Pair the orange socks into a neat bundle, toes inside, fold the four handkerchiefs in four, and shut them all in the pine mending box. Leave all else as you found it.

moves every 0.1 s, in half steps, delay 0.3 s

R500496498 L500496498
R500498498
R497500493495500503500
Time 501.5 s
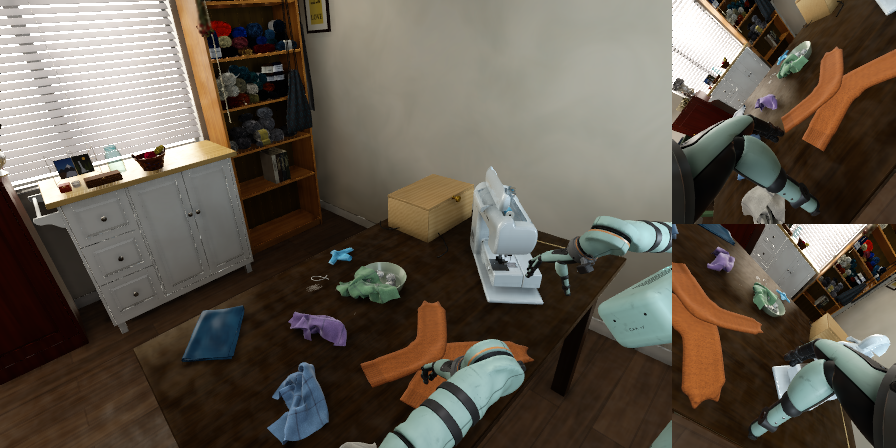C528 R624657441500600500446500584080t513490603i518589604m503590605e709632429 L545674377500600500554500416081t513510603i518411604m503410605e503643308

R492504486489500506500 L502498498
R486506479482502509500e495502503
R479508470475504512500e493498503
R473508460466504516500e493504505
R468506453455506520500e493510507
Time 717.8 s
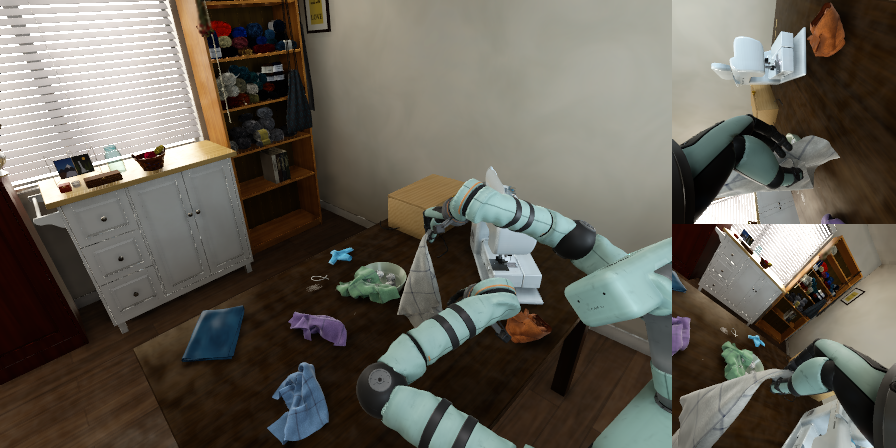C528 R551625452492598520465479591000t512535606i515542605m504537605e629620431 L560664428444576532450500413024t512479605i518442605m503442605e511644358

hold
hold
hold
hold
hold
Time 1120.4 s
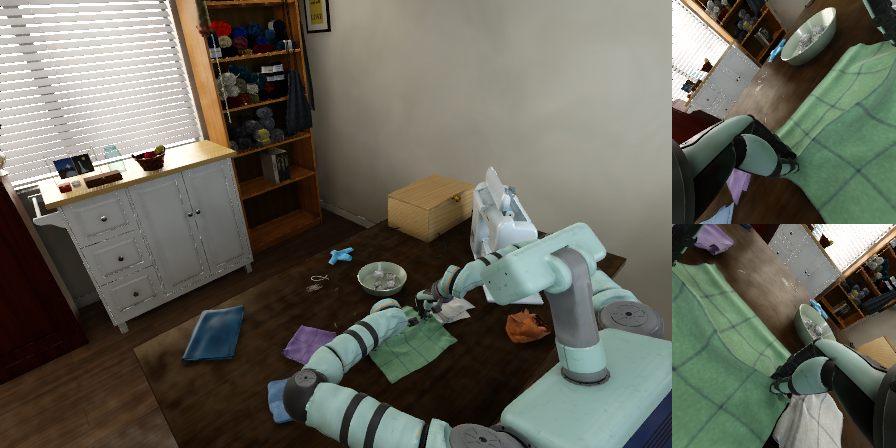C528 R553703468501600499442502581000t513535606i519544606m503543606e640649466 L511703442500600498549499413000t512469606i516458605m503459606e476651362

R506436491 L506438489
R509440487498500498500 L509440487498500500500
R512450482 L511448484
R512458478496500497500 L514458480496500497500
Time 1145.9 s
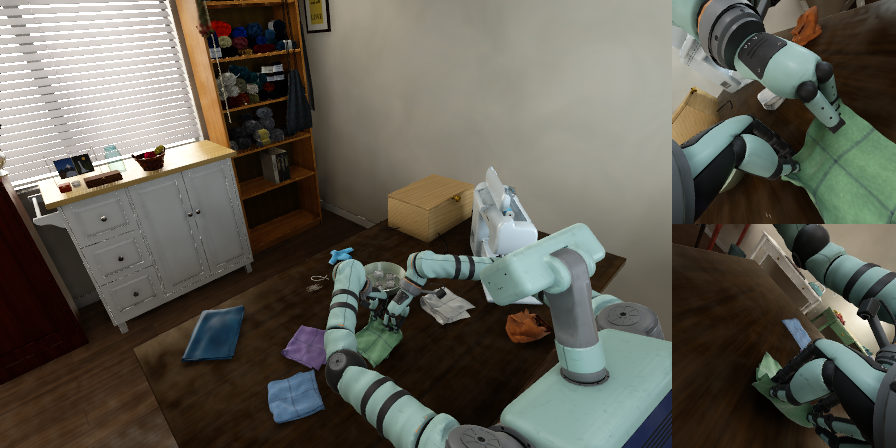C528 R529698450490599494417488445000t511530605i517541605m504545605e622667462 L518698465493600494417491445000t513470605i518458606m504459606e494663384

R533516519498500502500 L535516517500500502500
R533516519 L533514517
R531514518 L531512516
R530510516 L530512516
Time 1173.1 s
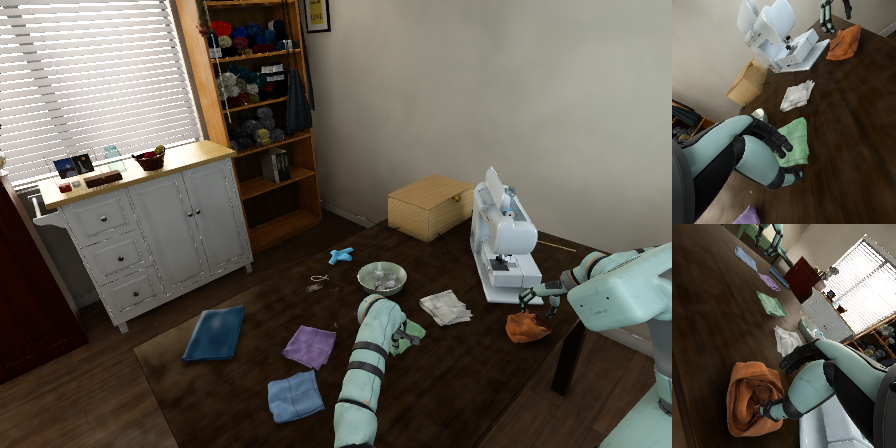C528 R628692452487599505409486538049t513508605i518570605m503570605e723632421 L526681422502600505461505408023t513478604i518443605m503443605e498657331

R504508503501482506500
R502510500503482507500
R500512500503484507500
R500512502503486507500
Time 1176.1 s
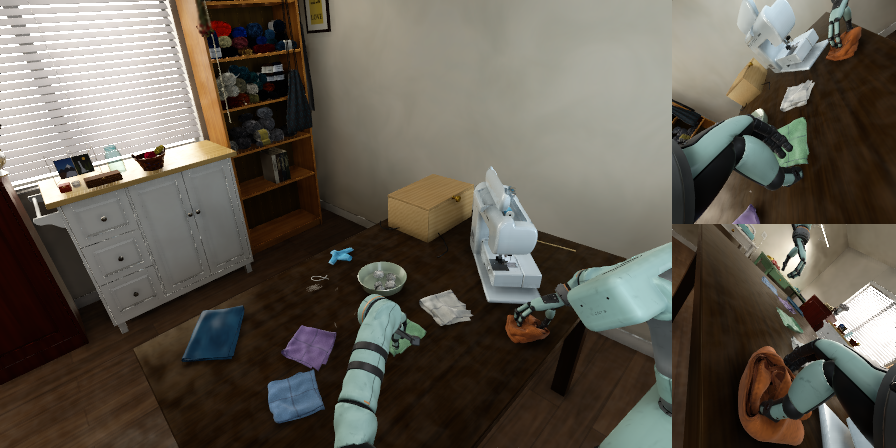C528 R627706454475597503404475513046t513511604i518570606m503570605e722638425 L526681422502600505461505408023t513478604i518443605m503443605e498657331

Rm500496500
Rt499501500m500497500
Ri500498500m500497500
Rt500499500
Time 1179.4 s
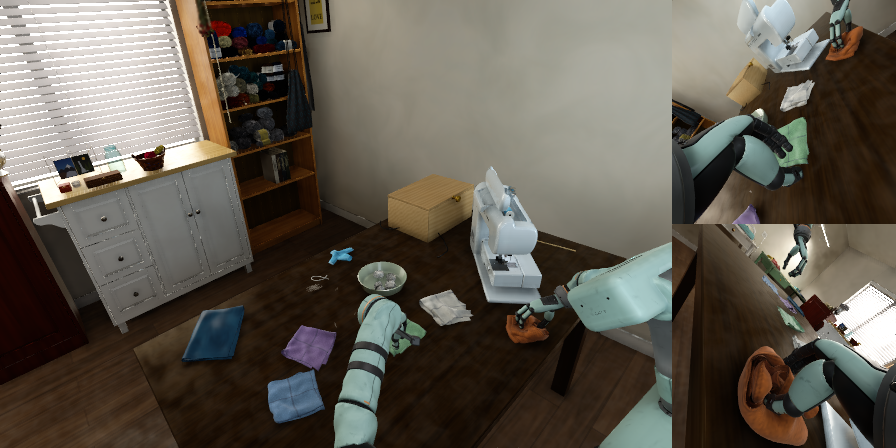C528 R627707454475597503404475513031t513518604i518562605m503561605e721639426 L526681422502600505461505408023t513478604i518443605m503443605e498657331

R496496499t501512497i500492498m500495499
R496496499t501509498i500493499m500495499
R494498497
R494498497t501507498i500494499m500496500
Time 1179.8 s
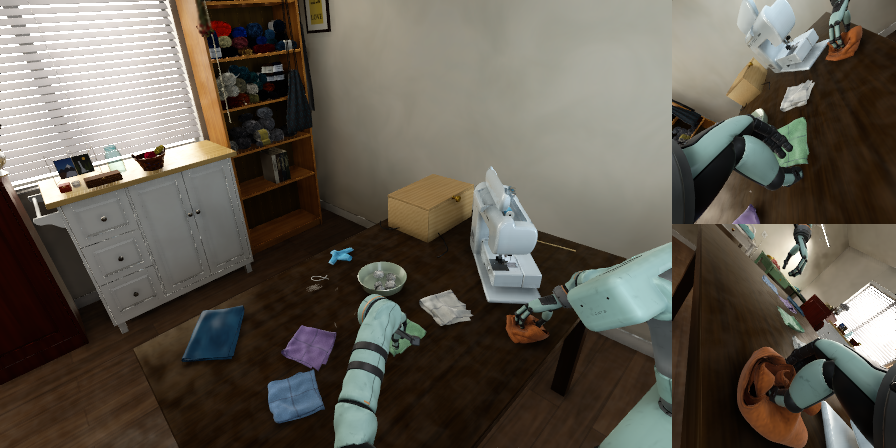C528 R626707454475597503404475513014t513529602i518555604m503557604e721639426 L526681422502600505461505408023t513478604i518443605m503443605e498657331

R496498499t501508498i500493499m500496500
R496498499m500496499
R494498499t500509497i499492498m500495499
R494500499t500510497m500495499
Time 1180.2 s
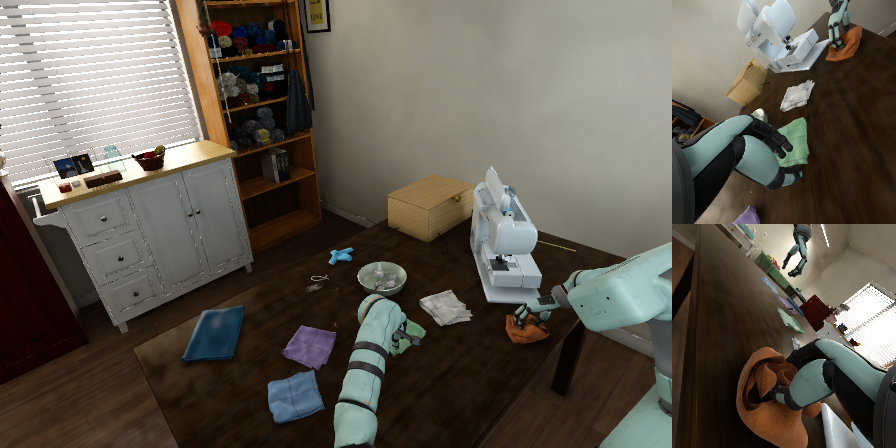C528 R624707454475597503404474513010t514531602i518553604m503554604e720640427 L527681422502600505461505408023t513478604i518443605m503443605e498657331

R494500499
R496498499i500492498m500495499
R496498499t501511496
Ri500491497
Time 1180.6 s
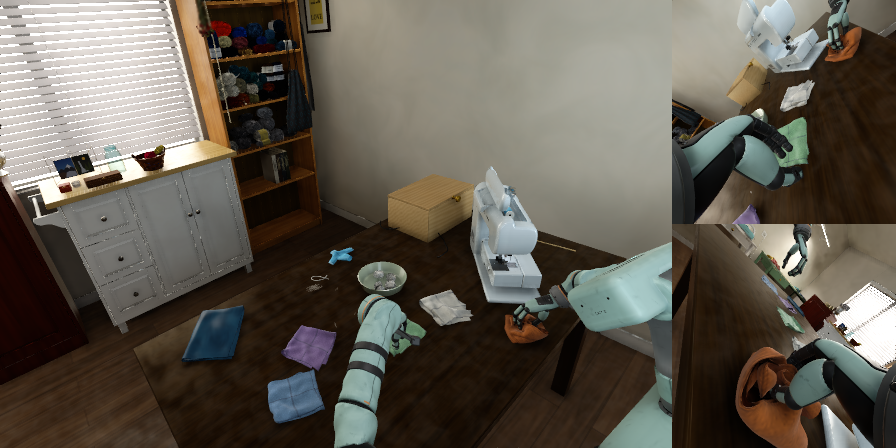C528 R623707454475597503404475513009t514531603i517553605m503552605e720641428 L526681422502600505461505408023t513478604i518443605m503443605e498657331

Rm501495498
hold
R500500498
Rm500495498
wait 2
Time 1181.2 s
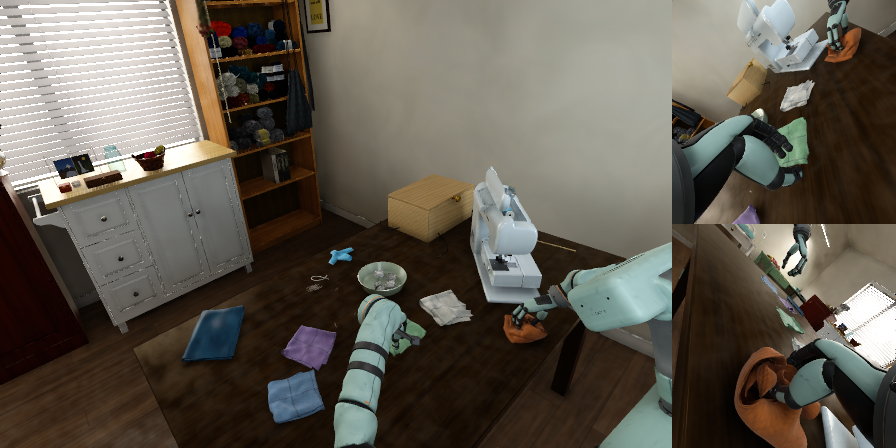C528 R623707454475597503404475513008t514531603i517552605m504551605e719641428 L527681422502600505461505408023t513478604i518443605m503443605e498657331

R498488498
R496476499
R496470499
R496466499
R494460499
R494460499
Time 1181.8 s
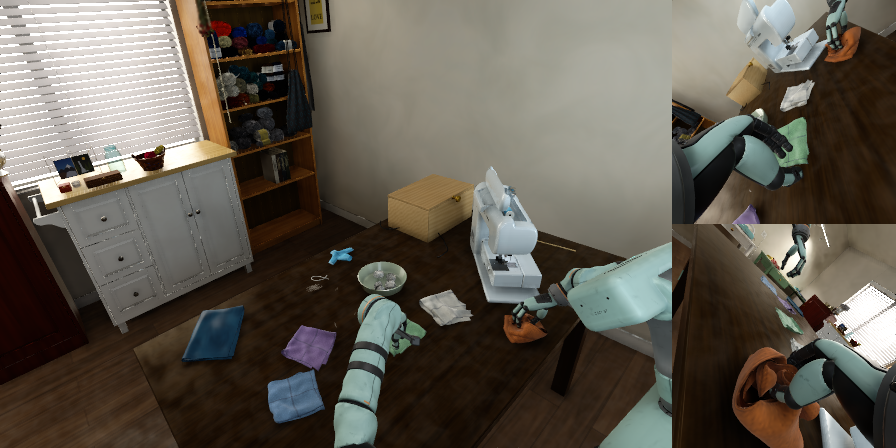C528 R622705454475597503404475513008t514531603i517552605m503551605e719640428 L526681422502600505461505408023t513478604i518443605m503443605e498657331

R492460498
R490460498500500502500
R492462498
R492464498
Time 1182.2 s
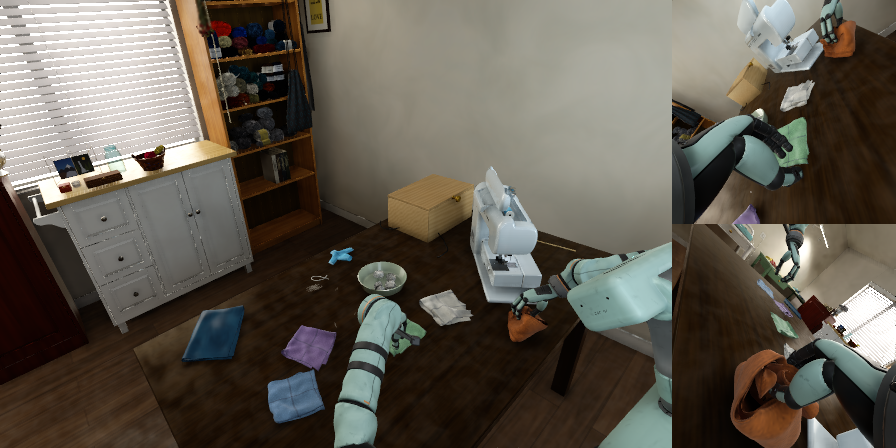C528 R621697455475597503404475513008t514531603i517552605m503551605e720638427 L526681422502600505461505408023t513478604i518443605m503443605e498657331

R492468498
R494472499
R496482497
hold
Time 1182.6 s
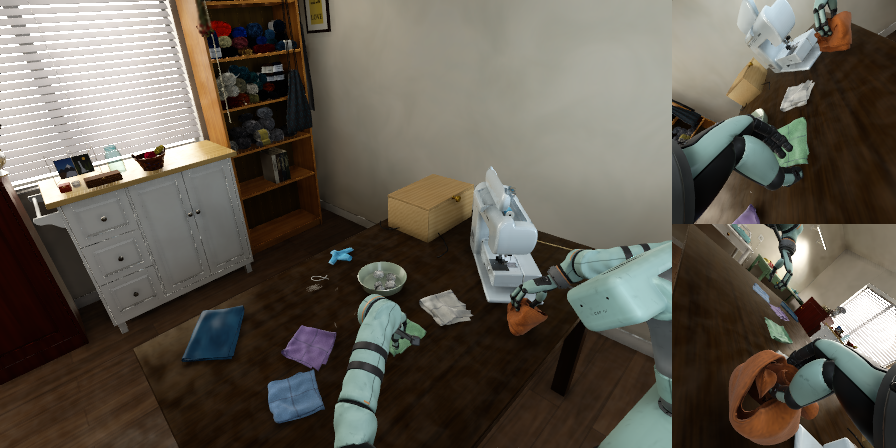C528 R619690455474597503404474513008t514531603i517552605m503551605e720636427 L526681422502600505461505408023t513478604i518443605m503443605e498657331

hold
hold
hold
hold
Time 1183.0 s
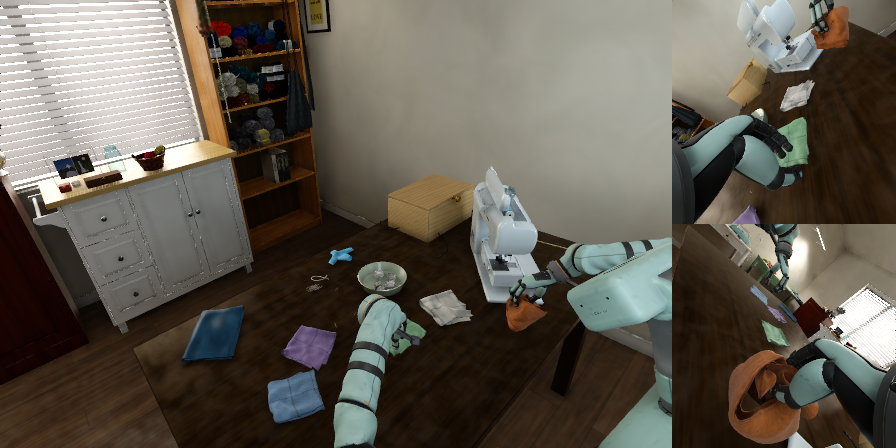C528 R618686455474597503404474513008t514531603i517552605m503551605e719636427 L526681422502600505461505408023t513478604i518443605m503443605e498657331

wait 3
R498492498 L497490493502494500500
R494486497 L496484489502488500500
R493482497 L495480485502486498500
R493482497 L493478484502486498500
R491480496 L493478482502486500500
R489480496502502498500 L493476482502484500500
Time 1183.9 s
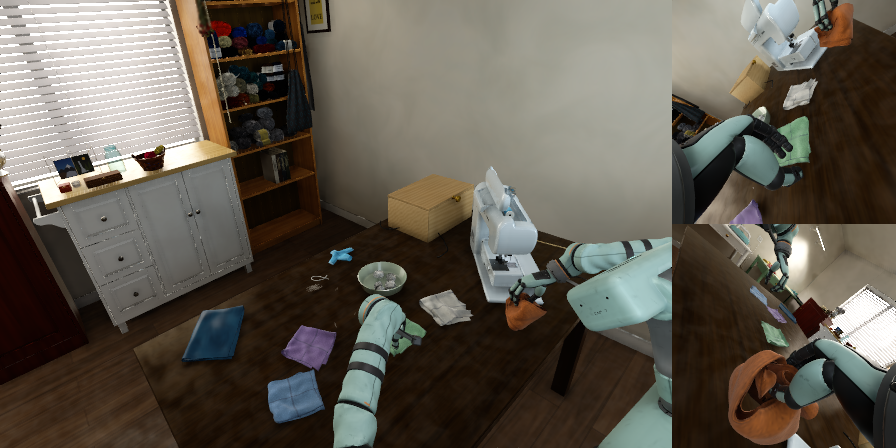C528 R618685455474597503404474513008t514531603i517552605m503551605e719636427 L526680421501600506466506406023t513478604i518443605m503443605e498656329

R488480498 L491474482502482498500
R486478497 L492474480504482499500
R484476497 L492472478504480501500
R484478497500502500500 L492470478502480500500
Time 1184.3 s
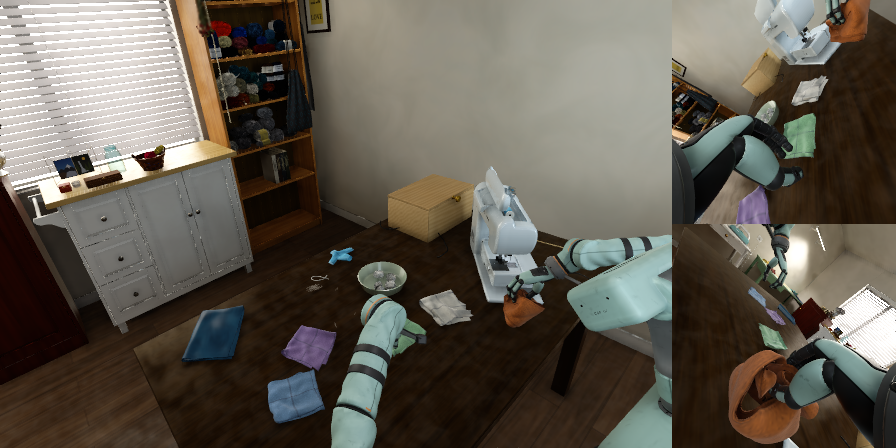C528 R615682454475597504404474513008t514531603i517552605m503551605e718636428 L524675418501600508477508403023t513479604i518443605m503443605e496653325

R482478497 L492470478502480498500
R480478496 L492470476504480499500
R480476496500502500500 L492468476504480499500
R478476496 L492466476504478501500
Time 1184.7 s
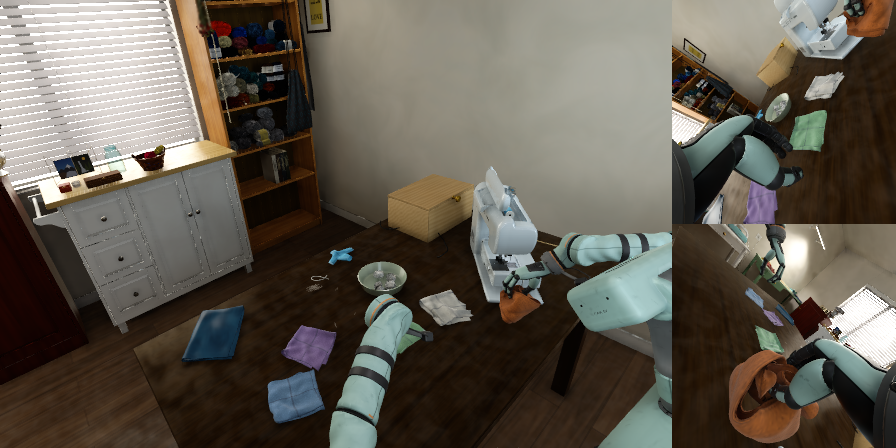C528 R612677454475597504404475514008t514531603i517552605m503551605e716636430 L522670414500599510492510401023t513478604i518443605m503443605e496648319

R478476498 L492466476504478501500
R478478498500502500500 L492468476504480501500
R476478497 L493466474504480501500
R474478497500502498500 L493466474504480501500
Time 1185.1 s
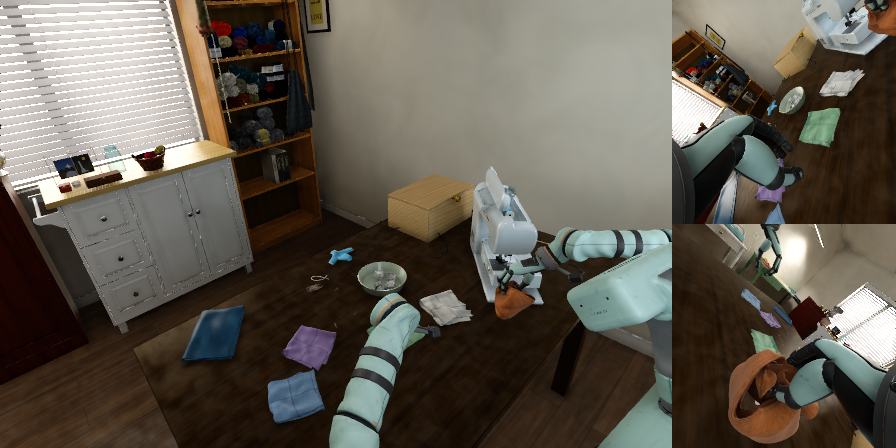C528 R607673454475597504404475515008t514531603i517552605m503551605e712637433 L520663409498599514508514401023t513478604i518443605m503443605e496643314

R474478497500504498500 L493466474506480501500
R472478499 L495468475506480503500
R472480499500502500500e464496517 L495468475504482503500
R472480499500502498500 L495468475504482501500
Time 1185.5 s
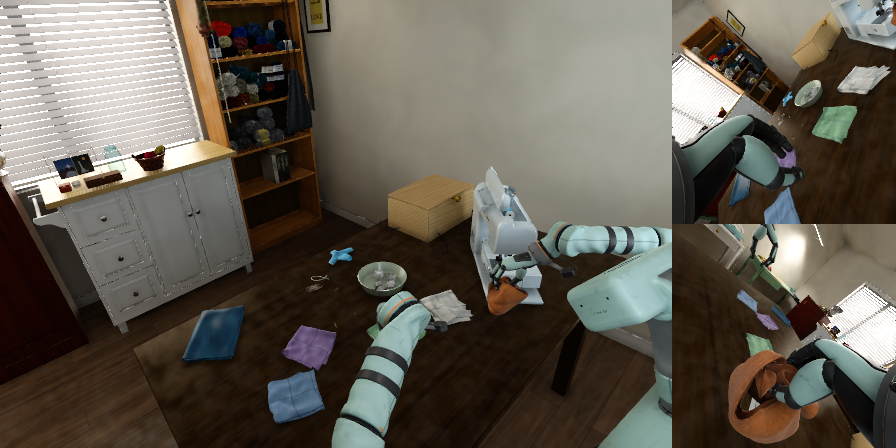C528 R602669454476597504404476516008t514531603i517552605m503551605e707638437 L518656404496599517524517404023t513478604i518443605m503443605e496638309

R472480499t501512496 L496468477504482501500
R472482499500502500500 L496470477504484503500
R474484499 L496472479504484503500
R476484499500502500500i500491497m500495498 L496472479504486501500
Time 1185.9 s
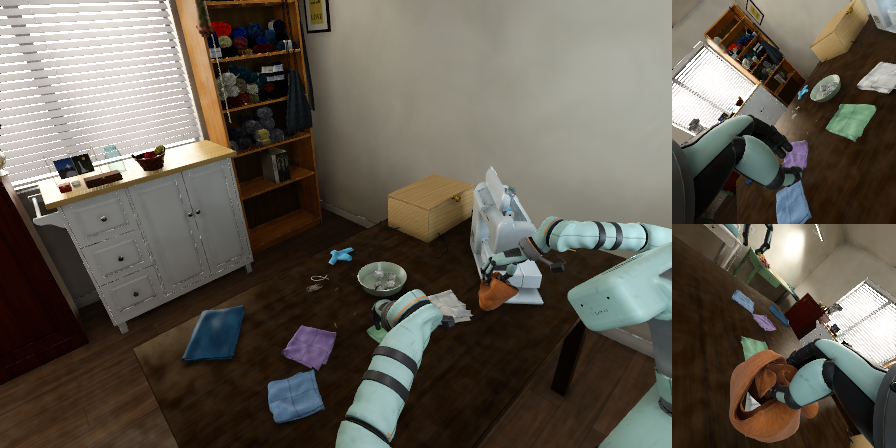C528 R595665454478597504404477518008t514531603i517552605m503551605e700637440 L516650399492598519537521410023t513478604i518443605m503443605e497634305

R476484499 L498474479504486501500
R480486498502502498500 L498478481504488503500
R488490498 L498486489
L501492496500498500500
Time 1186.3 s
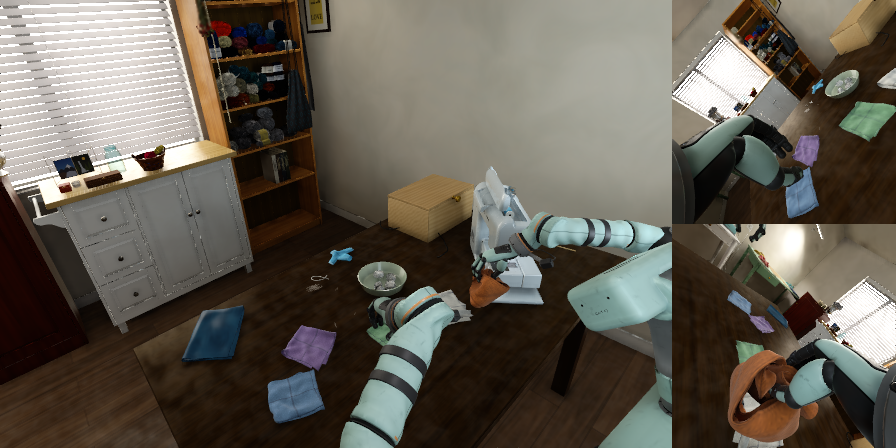C528 R589662455478598504404478520008t514531603i518552605m503551605e693636443 L515644395488597521548524415023t513478604i518443605m503443605e498631302

hold
hold
hold
hold
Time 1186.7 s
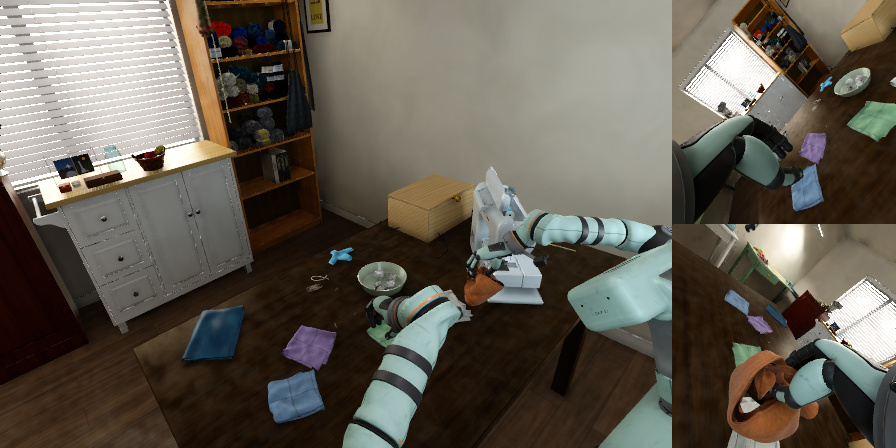C528 R586660455479598505404479520008t514531603i518552605m503551605e689636444 L514641392486597522552526419023t513478604i518443605m503443605e499630301

hold
B500501500
B499505499
B497511498
R499496496500500500500 B495518496
B494525495
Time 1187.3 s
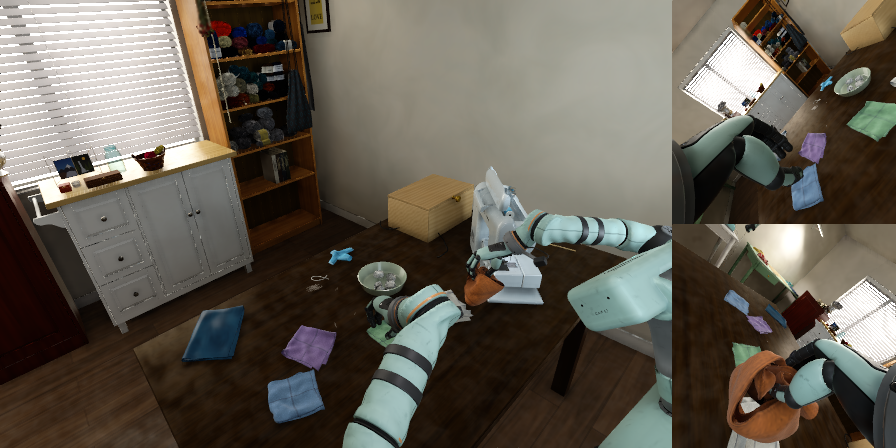C528 R586660455479598505404479520008t514531603i518552605m503551605e689636444 L514641392486597522552526419023t513478604i518443605m503443605e499630301

B493532494
R497496495 B491538492
B489543491
B488549490
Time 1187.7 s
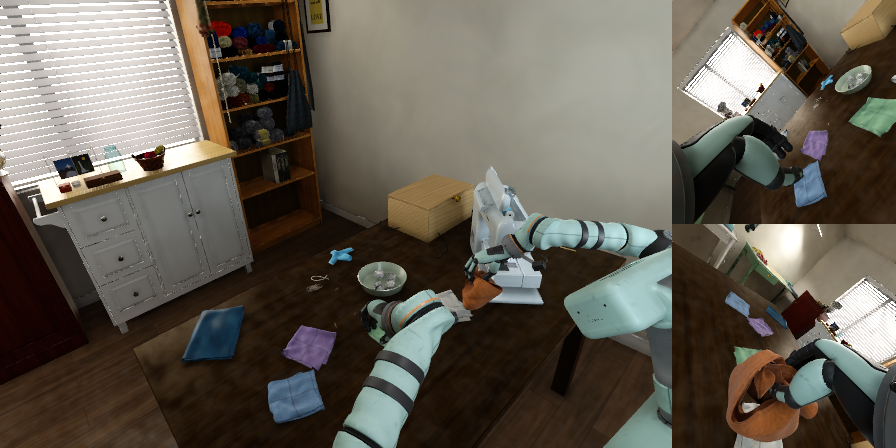C528 R582660450479598505405478521008t514531603i518552605m503551605e686636437 L510641388486597522551526418023t513478604i518443605m503443605e493630297

B488554489
B487557488
B485561488
B485564487
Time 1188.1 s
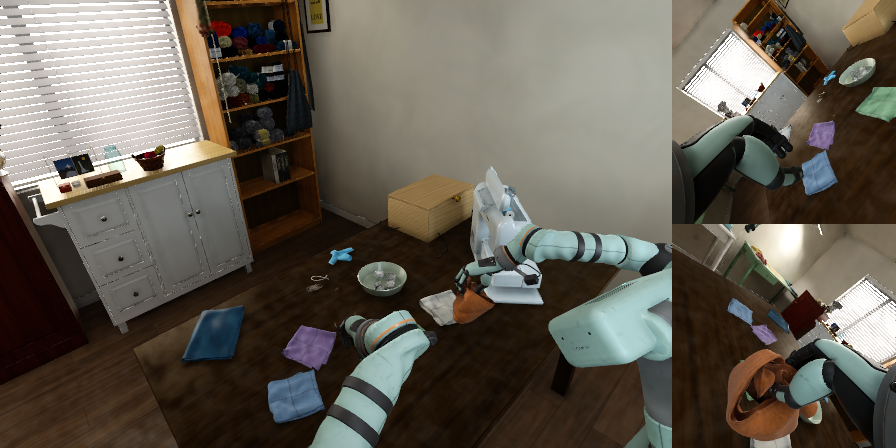C528 R573660437479598506405478524008t514531603i518552605m503551605e675636422 L499641378487597522549526417023t513479604i518443605m503443605e479630287

B485566487
B484568487
B483569486
B484569486
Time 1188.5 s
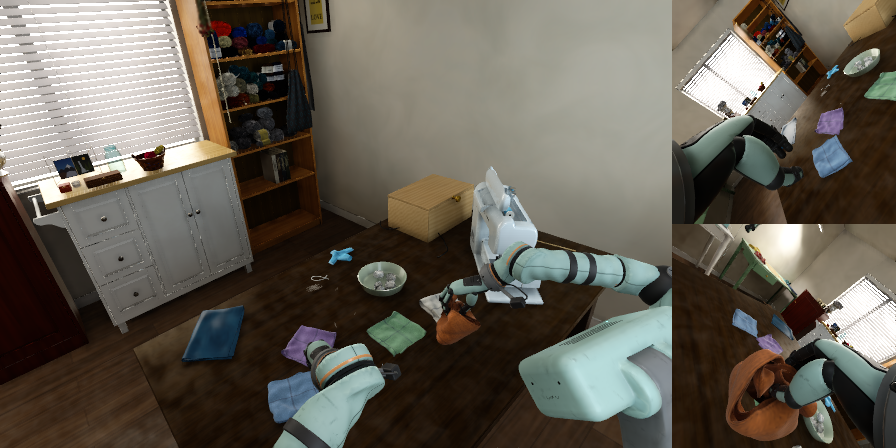C528 R558660420480598506406479527008t514531603i518552605m503551605e660636401 L482641363488597523546526415023t513478604i518443605m503443605e459630274

B484568486
B485566487
B485564487
B485561488
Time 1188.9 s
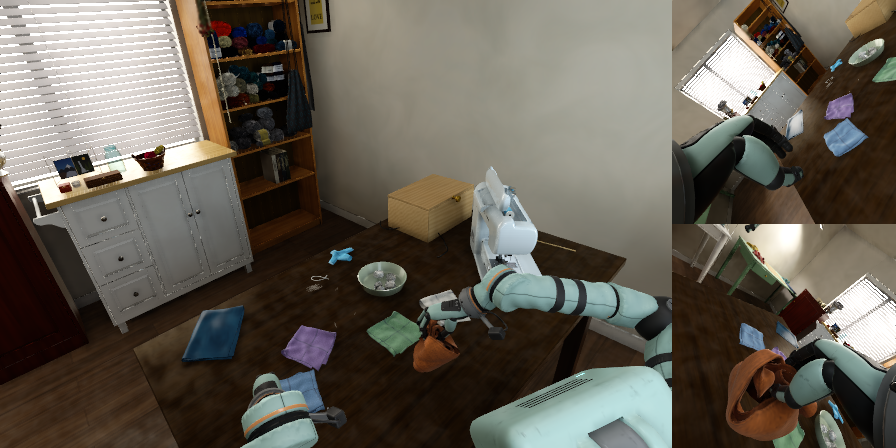C528 R540660400480598507408479531008t513531603i518552605m503551605e642636378 L462641347489597523542526413023t513478604i518443605m503443605e436630259

B486558488
B488553489
B489548490
B490543491
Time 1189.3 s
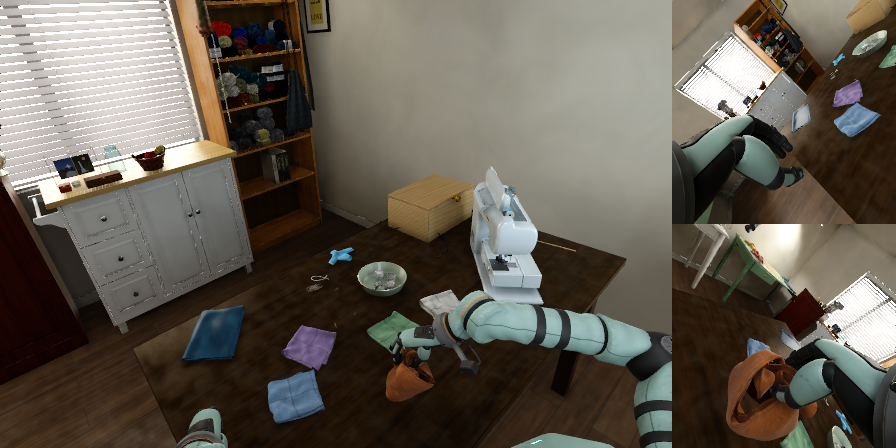C528 R523660383480598508409479535008t513531603i518551605m503551605e624636356 L443641334490597524539526411023t513478604i518443605m503443605e413630246

B491538493
B492532494
B494525495
B496517496
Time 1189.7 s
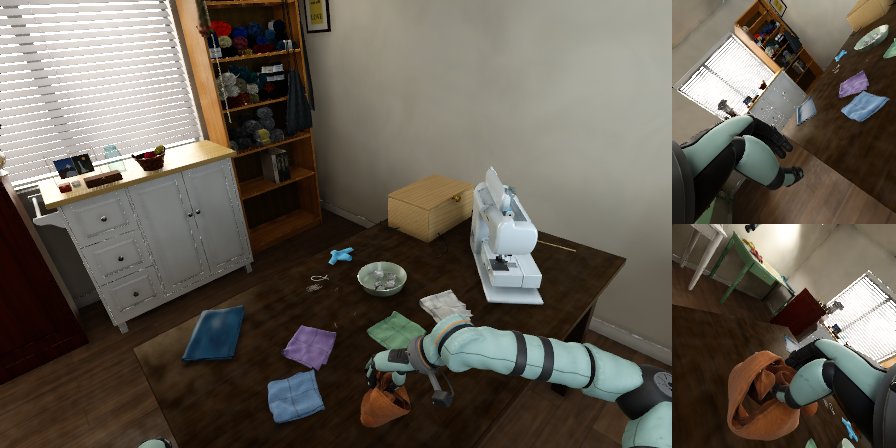C528 R510660371481598509410479538007t513531603i518551604m503551605e610636341 L428641324491597524536526410023t513478604i518443605m503443605e396630237

B497511498
hold
hold
hold
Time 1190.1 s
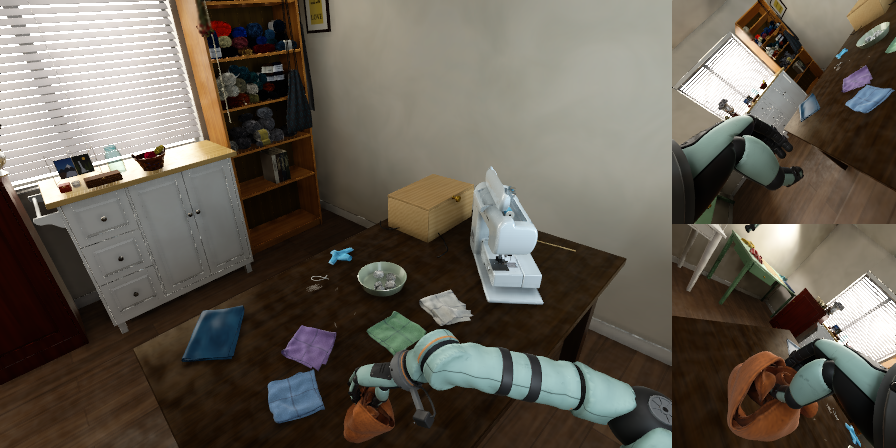C528 R502660364481598509411479539007t513531603i518551604m503551605e602636333 L419641318491597524534526410023t513478604i518443605m503443605e386630233

hold
hold
hold
hold
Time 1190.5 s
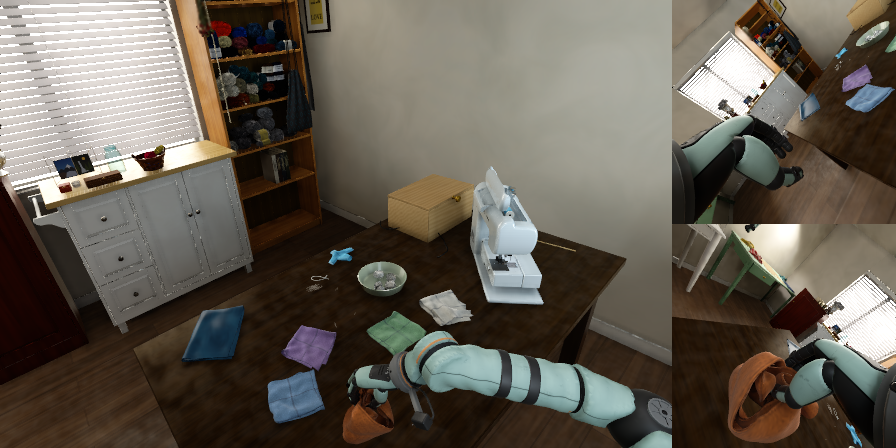C528 R502660364481598509411479540007t513531603i518551604m503551605e601636332 L419641318491597524534526410023t513478604i518443605m503443605e385630232

hold
B500502498
B500508494
B500515488
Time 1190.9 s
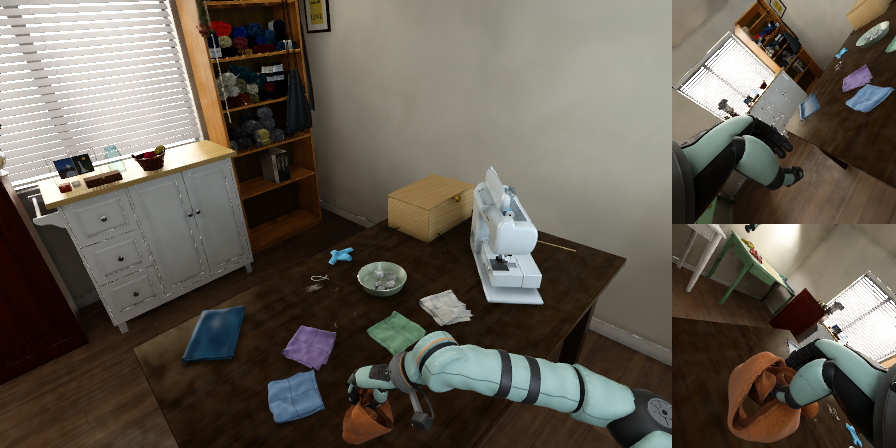C528 R502660364481598509411479539007t513531603i518551604m503551605e601636332 L419641318491597524534526410023t513478604i518443605m503443605e385630232

B501522481
B501529475
B501536469
B502542464
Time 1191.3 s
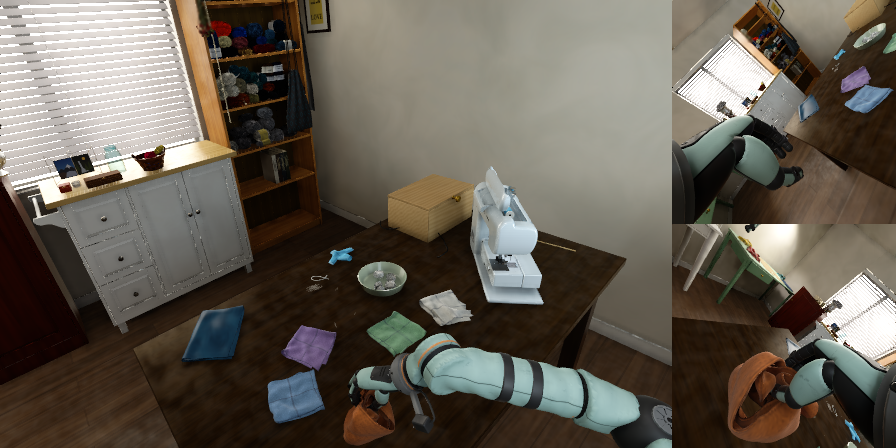C528 R502660363481598510412478542007t513531603i518551604m503551605e600636329 L418641319491597524532526409023t513478604i518443605m503443605e383630233

B502547459
B502553455
Rt502512496 B503558451
B504561447
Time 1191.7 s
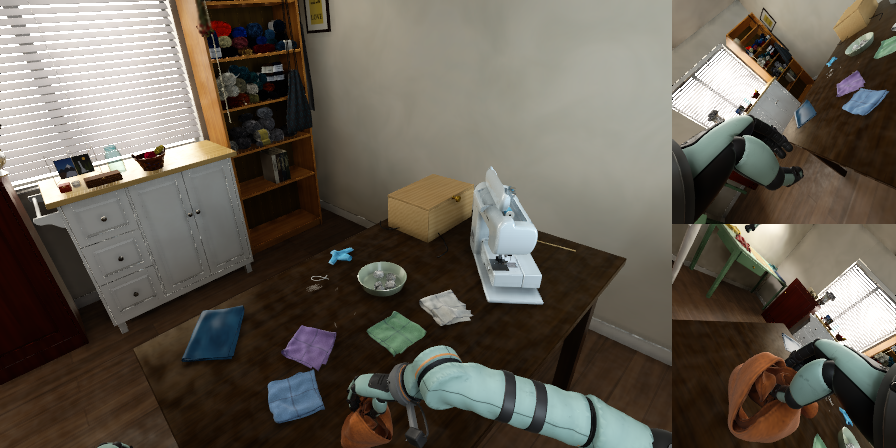C528 R501660359482598512416478551007t513531603i518551604m503551605e596636317 L413641324494597525522526406023t513478604i518443605m503443605e370630242

B504565444
Rm501494498 B504567442
B504569441
B504570440
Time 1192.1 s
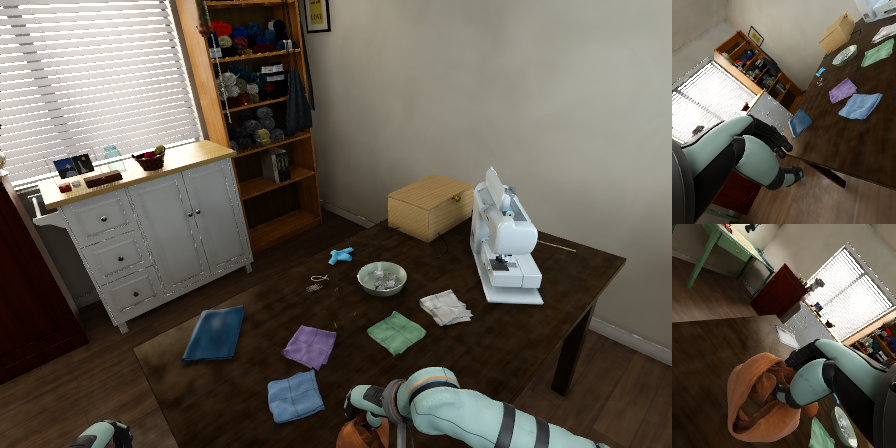C528 R499660354484598514425478563007t512531603i518551604m503551605e587636298 L407641333498597526507526404023t513478604i518443605m503443605e353630258

B504570440
B504570440
Rt502513495 B504568442
B504566443
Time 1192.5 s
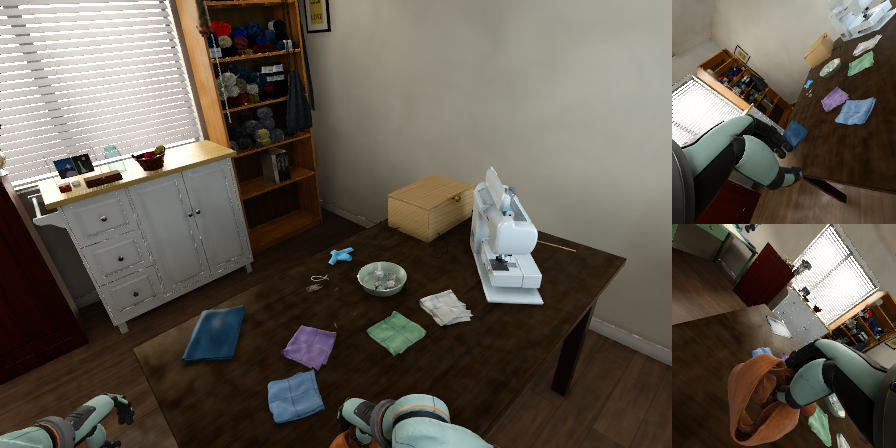C528 R496660348487598517438479576007t512531603i518551604m504551605e572636277 L401641345503597526489526404023t513479604i518443605m503443605e334630281

B504562446
B504559449
B503555453
B502551457
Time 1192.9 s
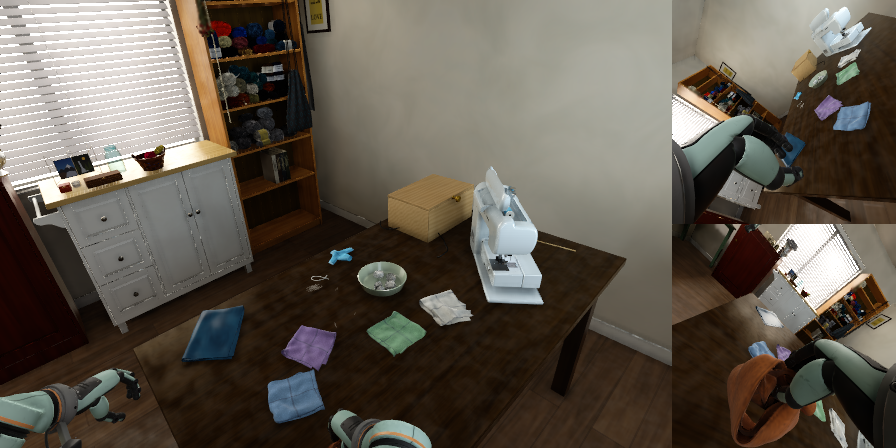C528 R492660343490598519453479586007t511531603i518551604m504551605e554636259 L398641357508597525472526407023t513478604i518443605m503443605e320630306

B502545462
B502539466
B501532472
B501525478
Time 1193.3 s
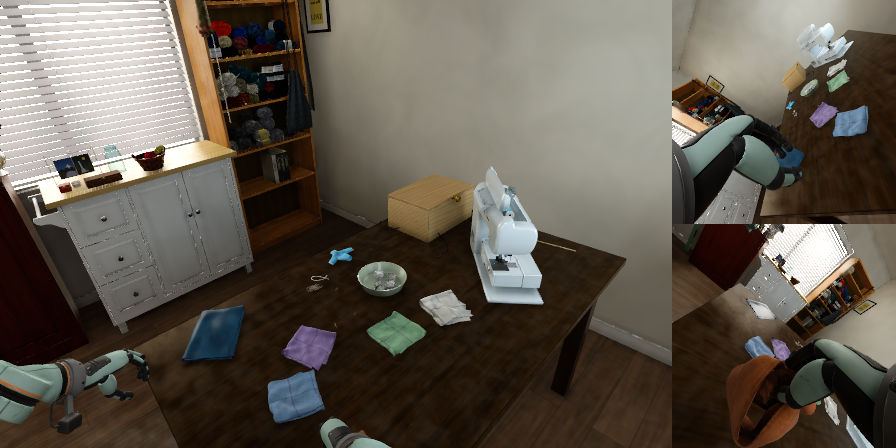C528 R488660340493598520466479591007t511531603i518551604m504551606e537636248 L397641367511597523460526412023t513478604i518443605m503443605e313630328

B501518484
B500511491
B500504496
B500503498
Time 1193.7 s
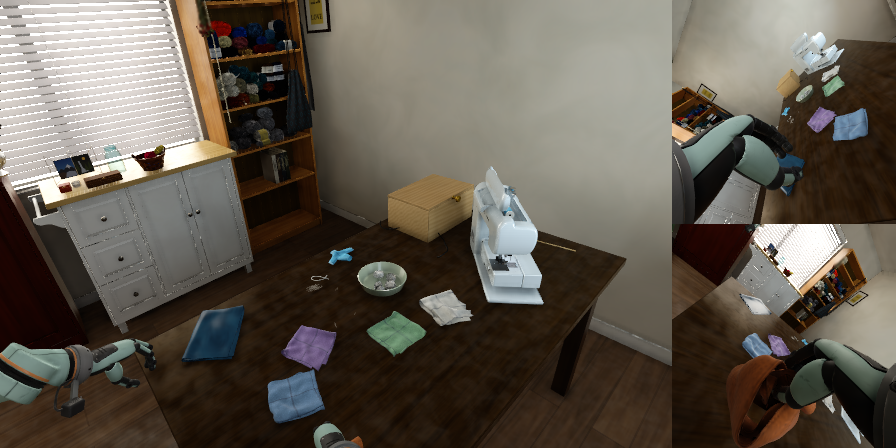C528 R485660338495598521473479594007t511531603i518550604m504551606e526636242 L397641373513597522453526416023t513478604i518443605m503443605e310630342

B500507498
B500513496
B500518493
B500523491
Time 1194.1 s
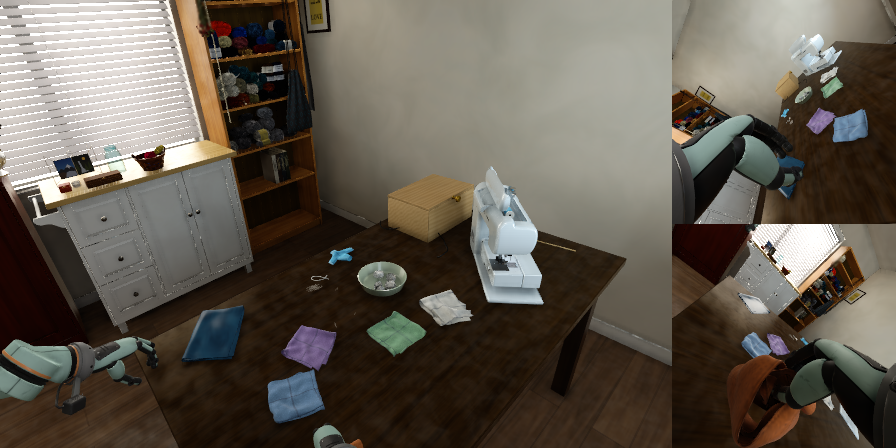C528 R486660338495598521474478594007t511531603i518550604m504551606e523636241 L398641373513597522451526417023t513478604i518443605m503443605e309630345

B500528489
B500532487
B500537485
B500542484
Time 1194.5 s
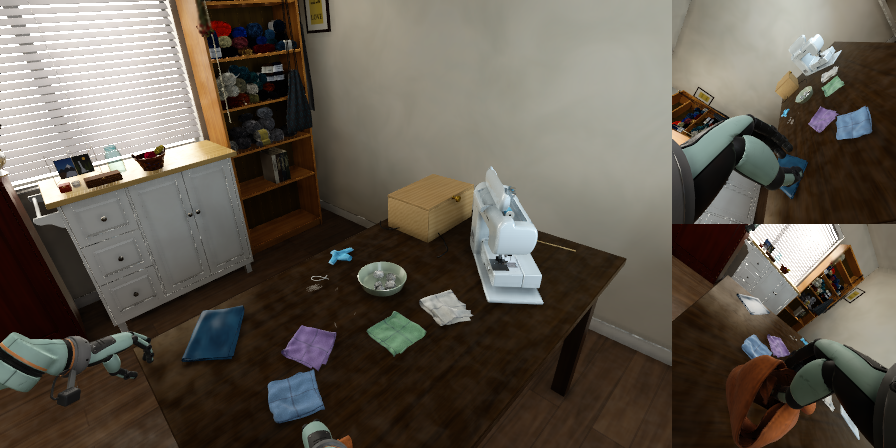C528 R480660340495598521477479595007t511531603i518550604m504551606e517636242 L393641377514597522450526418023t513478604i518443605m503443605e305630351

B500546482
B500550481
B500553479
B501556478
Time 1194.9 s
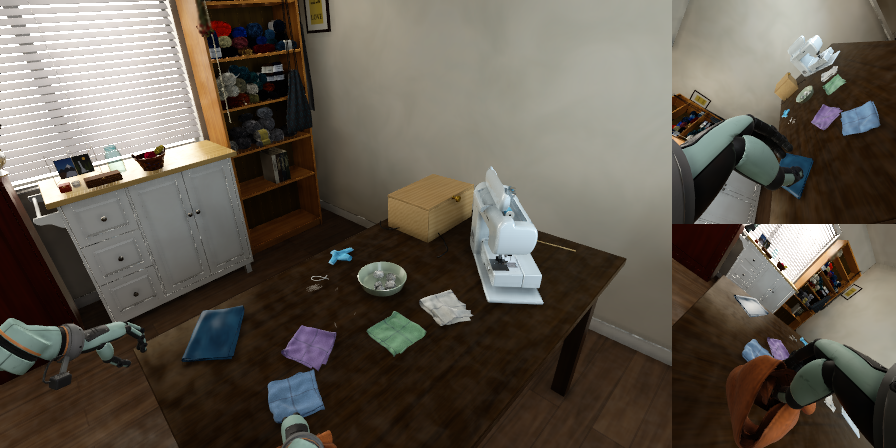C528 R471660344496598521481478596007t510531603i518550604m504551606e503636244 L386641385515597521446526420023t513479604i518443605m503443605e297630362

B501560477
B500563476
B500565475
B501568473
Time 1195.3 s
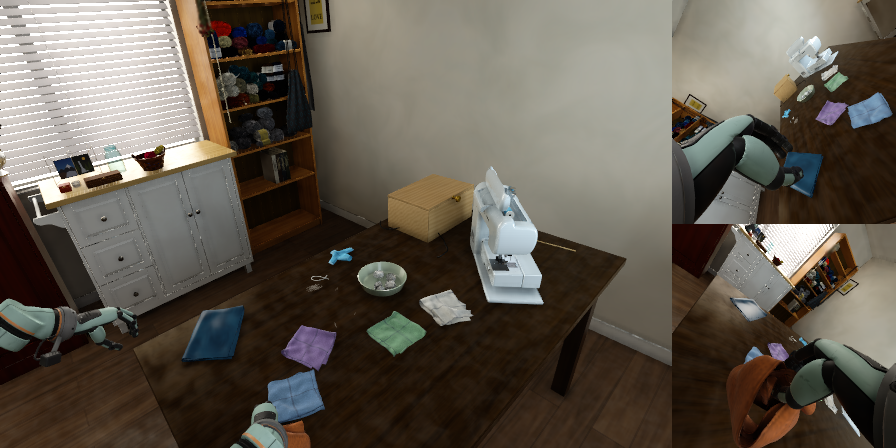C528 R458660350498598521487478597007t510531603i518550604m504551606e484636248 L375641397516597521440526424023t513478604i518443605m503443605e286630380

B501569473
B501570473
B501572472
B501573472
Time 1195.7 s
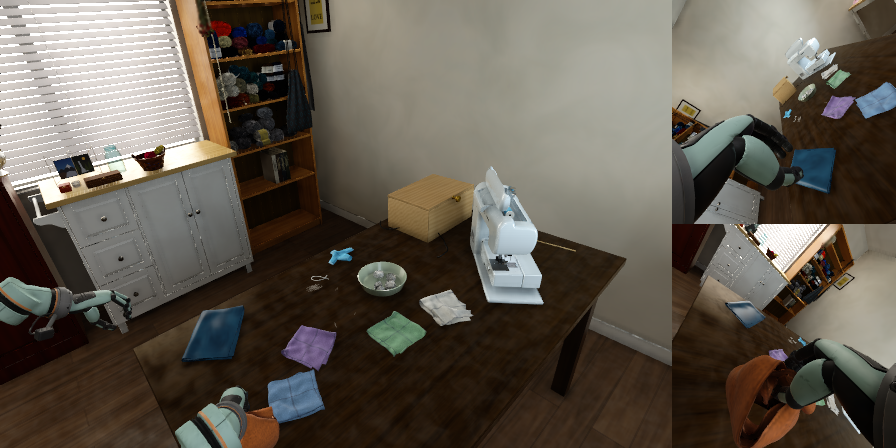C528 R442660359500598522495478598007t510531603i518550604m504551606e461636255 L364641413518597519435526429023t513478604i518443605m503443605e273630402

B501573472
B501572471
B502572471
B501571472
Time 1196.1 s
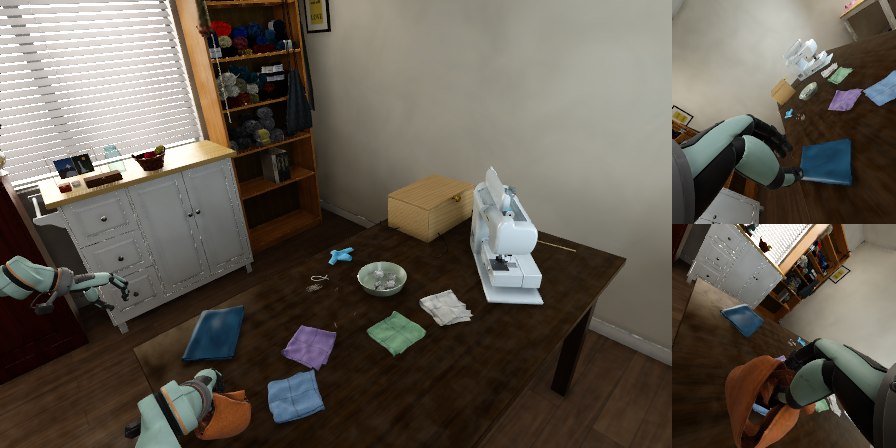C528 R426660371501598521504479598007t510531603i518550604m504551606e436636265 L353641431519597517429526435023t513478604i518443605m503443605e262630428

B501571473
B501569473
Ri499492498 B501567474
B501566475
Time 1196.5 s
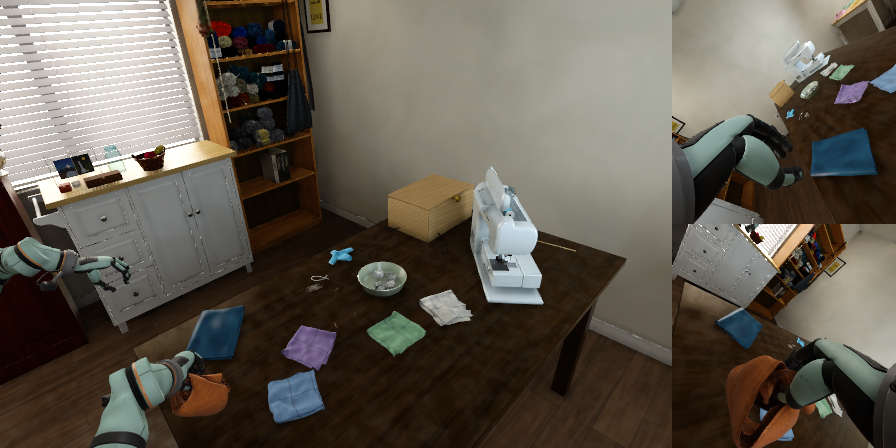C528 R412660383503598521513479597007t510531603i518550604m504551606e412636277 L344641450521597516423526442023t513478604i518443605m503443605e253630454

B501563476
Ri499492497m500493497 B500560476
B500556478
B501553479
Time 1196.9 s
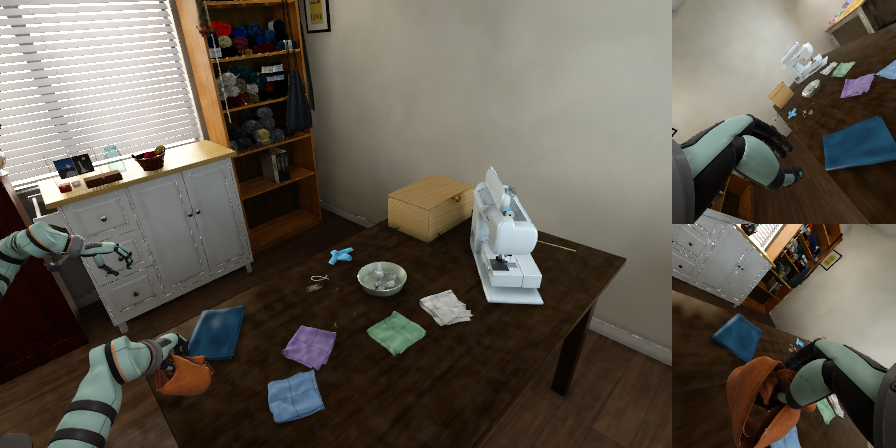C528 R399660396505598521520479596006t510531603i518550605m504551606e391636291 L337641468522597514419526448023t513478604i518443605m503443605e247630480

B501550480
B500546482
B500541484
B500537486
